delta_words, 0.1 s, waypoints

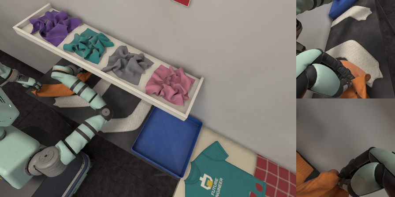R -302 835 588, 10 97 20, 45 -23 86, 0, tips 11 39 102, 17 44 104, 4 47 105. L -531 834 445, 0 100 0, -99 0 -10, 0, tips 10 -42 101, 18 -45 105, 4 -46 106. Base. Camera 1776, 10 89 45, 99 -12 0

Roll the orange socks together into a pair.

R right 0t505521488i499484492m500491495 L right 0 tipaway 0t506480489i499518490m501511494 B500500500
